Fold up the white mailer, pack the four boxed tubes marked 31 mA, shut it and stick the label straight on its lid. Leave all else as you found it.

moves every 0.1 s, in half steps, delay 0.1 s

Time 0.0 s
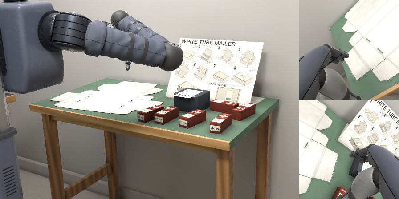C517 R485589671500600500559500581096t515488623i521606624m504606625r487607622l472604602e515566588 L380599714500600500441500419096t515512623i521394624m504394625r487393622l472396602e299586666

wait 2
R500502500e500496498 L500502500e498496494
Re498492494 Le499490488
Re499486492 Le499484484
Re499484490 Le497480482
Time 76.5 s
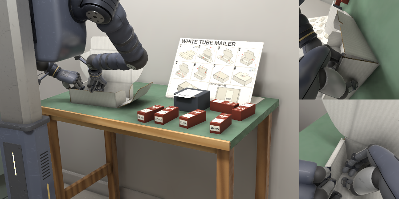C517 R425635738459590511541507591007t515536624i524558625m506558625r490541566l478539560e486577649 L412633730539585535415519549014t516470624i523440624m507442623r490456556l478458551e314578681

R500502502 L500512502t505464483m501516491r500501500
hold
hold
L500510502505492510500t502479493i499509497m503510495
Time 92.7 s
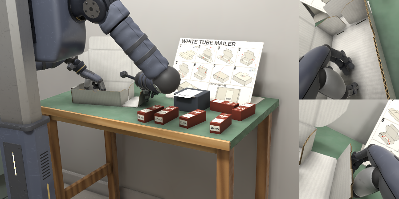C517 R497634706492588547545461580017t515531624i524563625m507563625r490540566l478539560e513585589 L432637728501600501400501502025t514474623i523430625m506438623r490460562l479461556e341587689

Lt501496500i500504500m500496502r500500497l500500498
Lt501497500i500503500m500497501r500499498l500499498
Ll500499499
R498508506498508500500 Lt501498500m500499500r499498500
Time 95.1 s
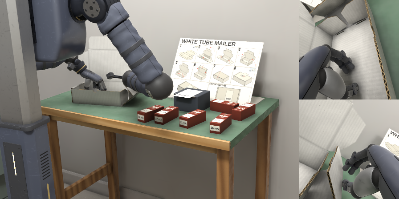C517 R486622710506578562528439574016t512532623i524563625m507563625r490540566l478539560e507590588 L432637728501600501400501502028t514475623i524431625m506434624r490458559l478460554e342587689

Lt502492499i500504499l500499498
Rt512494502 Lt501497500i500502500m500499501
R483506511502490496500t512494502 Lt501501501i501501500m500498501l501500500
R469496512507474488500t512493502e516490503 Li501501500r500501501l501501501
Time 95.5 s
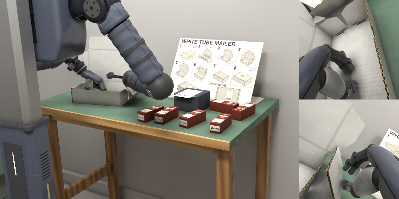C517 R486622709506578562528439574016t514532624i524563625m507563625r490540566l478539560e507590588 L433637728502600501400502502022t515470622i523432624m506435624r490457557l478458551e342587689

R457494513507458484500t513493502 Lt501503501m500498500r500501502l501501502
R451500513505444484500 Li500500501r500501503l500501503
R451508511503432488500t511489502
R459512507500426494500t508485503 Lt500500501i500502501m500501500
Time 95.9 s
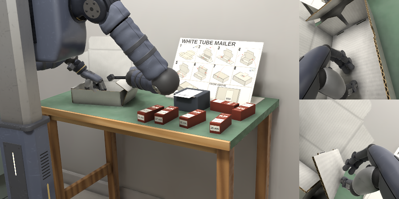C517 R479618711497574567501433574010t518538623i524563625m507563625r490540566l478539560e513585589 L433637728502600501400502502023t515470622i523432624m506433624r490458559l479460553e342587689

R472518502498422498500t505481503 Lt500499501r500500499l500500499
R482520499494422500500t503478504 Lr500499498l500499498
R486526499488422495500t502475504e518478571 Lt500501501i500502500
R488532499483420487500t504473505e514470595 Lt500502501i500501500m500499500
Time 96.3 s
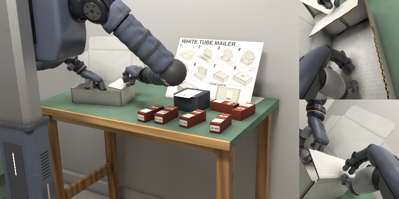C517 R473618712466574558461433563007t519541621i524563625m507563625r490540566l478539560e519580597 L432637728502600501400502502022t515470623i523432625m506434624r490458559l478460554e341587689

R486540499477426479500t505470505 Lt500503501r500501501l501500501
R486548499474438472500t506467506 Lt500504501m500498500r500501502l501501502
R484556497476456468500t506463506 Li500500501m500498501r500501503l501501503
R484566495478474469500t507459507 Lt500505502r500501503
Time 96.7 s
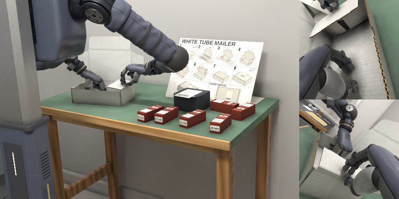C517 R471619712455585528426447541004t515544619i524563625m507563625r490540566l478539560e523571617 L432637728502600501400502502022t515470622i523432624m506433624r490458559l479459554e342587689

R484570493484486475500t507455507 Lt501502501i500501500m500501500
Rt504464508i500499500 L488544499r499500500
Rt501482507i499497499m499497499r500500499l500500499 Lt501503501m500501500
R491568489490496497500t500487506i499496499r500500497l501500498
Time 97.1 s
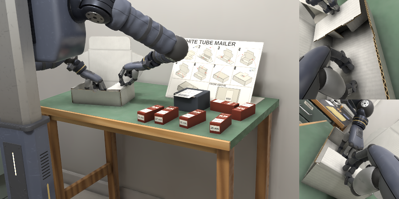C517 R471620712466592517415462536001t515547617i524563625m507564625r490540566l478539560e523565625 L432637728502600501400502502023t514469622i523432624m506433625r490459562l479460556e342587689

Rl501500497 Lt501500501i501502501m500501500r500500499l500500499
Rt501485508m500495499r500500497 Lt501499501i501503501m500501500r500499498l500500498
Rr500501498l500501498 Lr500499497
Rr500501498 Lt501500501i500502500l500499498
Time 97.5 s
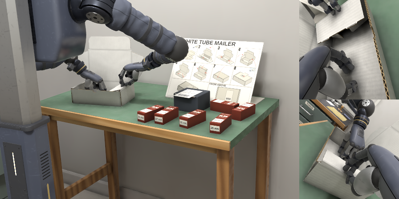C517 R471620711465592517415462536000t514550615i523563625m506565625r490540563l479539557e523566625 L433637728502600501400502502022t515470623i523432625m506434625r490459561l478460555e342587689

Rl500501499 Lt501501501i500501500m500499500
Rl500500499 Lt500503501
Rr500501499 Li501501500r500500501l501501501
Rl500500499 Lt501504501i501500500m500499500r500501502l501501502
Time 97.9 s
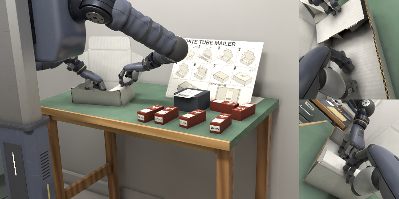C517 R471621712465592517415461535000t514551615i523563625m506565625r490541561l479540555e523566625 L432637728502600501400502502022t515469623i523432625m506433624r490458558l478459553e342587689

Rr500501499 Lt500505502r500501503l501501503
Rr500500499 Lr500501503
Rr500500499l500500499 Lt500504502i500501501r500500502
Rr500500499 Lt500503501i500502501r500499500
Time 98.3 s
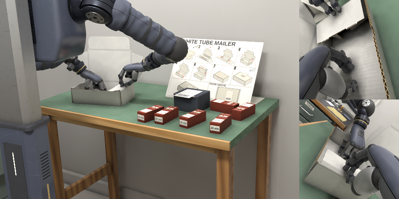C517 R470621712465592517415461535000t514551616i523563625m506565625r490542560l478540554e523566625 L432637728501600501400501502022t515469622i523431624m506432624r490459562l479460556e342587689

Rt501484507r500500499 Ll500500499
Rl501501499 Lt500504501i500501500r500500499
hold
Lt500505502r500500501l500500501
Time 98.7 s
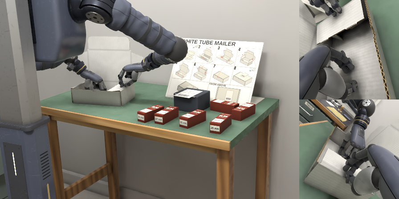C517 R470621712465592516415461535000t514550616i523562625m506564625r490542559l478540553e523566625 L432637728502600501400502502023t515469623i523432625m506432624r490459562l478460556e342587689

Lt501504501r500500501
Lt501502501i500502500m500501500l501500500
Rt501487506r499501498l500500499 Lt501501501r500500498l501500499
R496528498487498481500t501485507 Lt501499501i500503501m500502500l501499498
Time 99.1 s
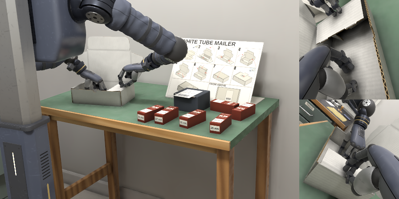C517 R470621712465592516415461535000t514549616i523562625m506564625r490542559l479541553e523566626 L432637728502600501400502502023t515469622i523432624m506433624r490459562l479460556e342587689

R495492510480498465500 Lt501498500i500503500r500500497l500499498
R491486513477498452500t501487506 Lt501499501r500499497l500499498
R487498515475498446500t501484506i501503501m500502501r500499502l500499502 Lt500501501i500502500m500499500l500499498
R485512511475500444500t500487504i501504501r500498508l501498507 Lt500503501i500501500l500500499
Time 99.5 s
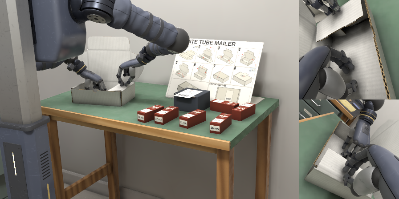C517 R469619713489599504408488538006t515539622i523559625m506560624r490542557l479541552e524554636 L432637728502600500400502502021t515469622i523431624m506434624r490458559l478459553e341588689

R487516509475500444500t500488504 Lt500504501m500498500r500500501l500500501
R494520508477500446500t500492502r500499505l500499504 Li500501501r500501502l501501502
R495518510479500451500r500500502l500500502 Lt500503502r500501503
R501514508484500465500t500502499m500501500 Lt500499501i500503501m500501500r500500501
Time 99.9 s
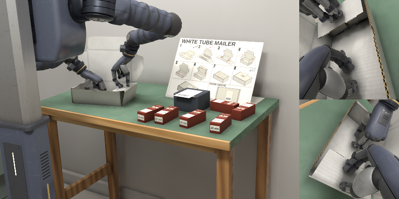C517 R467620713524597490411526536021t515526626i524562625m506562625r490540565l479539559e518545648 L432637728502600500400502502022t515469622i523431624m506433624r490458559l478459554e342587689

R508514504t500504499 Lt500498500i500504500m500503500r500499498l500499498
Rt500504499i500502501 Lt500500501i500503500m500502500
R512512503498500498500 Lt500502501i500502500m500499500
Ri500503501 Lt500503501l500500501
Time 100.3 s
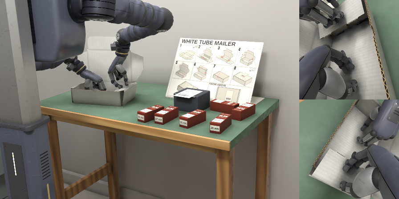C517 R467620714538591484416541534019t515529625i524562625m506563625r490540566l479539560e513542654 L432637728502600500400502502021t515469622i524431625m506435624r490458559l479459553e341587689

R512514503 Lt500504501i500501500r500500501l500501502
R502504506500500500500t500501500 L502504506500500500500r500501502
Lr500501503l501501502
L504506506500500500500
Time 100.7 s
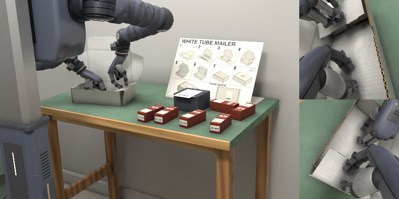C517 R466620714539591484416542534018t515530625i524562625m506563625r490540566l479539560e512542655 L432637728502600500400502502023t515470623i524431625m506433624r490458559l478460554e341587689

hold
R504504498i500503500 L498506498
R506508496 Lt499505501i500498501m500498501r500502503l500501503
R511514491498500500500 Lt499506502
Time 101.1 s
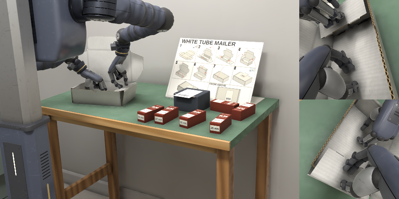C517 R467620714539591485416542534018t515530625i524564625m506563625r490540566l479539560e513542655 L433637729502600500400502502024t516472623i524432625m506433624r490459561l479460556e342587689

R513514489 Lr500501503
R511514489i500501501 Lt499507502l500500502
Lt498508501
Lt498509501r500499501
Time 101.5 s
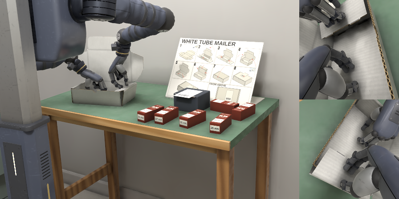C517 R467620714538591485415541534019t515530625i523564625m506563625r490540566l479539560e514542654 L433637729502600500400502502026t516472624i524430626m506431625r491461565l479461559e342587689

Ri501501501 Lt499509501
Lt499508501
R516510493498500500500t500491500i501511501m500509500 L496514500t499508501
R525502490500500506500t500484500i501521501m500516501 L494522498
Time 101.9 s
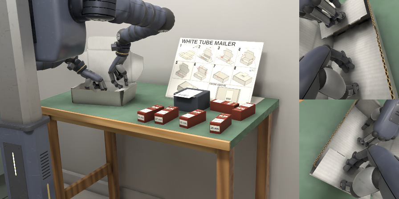C517 R467620713538591485415541534018t515530625i523563625m506563625r490540566l479539560e514542654 L433637729502600500400502502030t515475624i524430626m506431625r491460566l479461560e342587689

R527506488505500516500i501522500m500514500 L492528496
R519518489510500529500i501518499m500509500
R512528493514500537500i501514499m501505500
R514534495515500543500i501507499m501505501
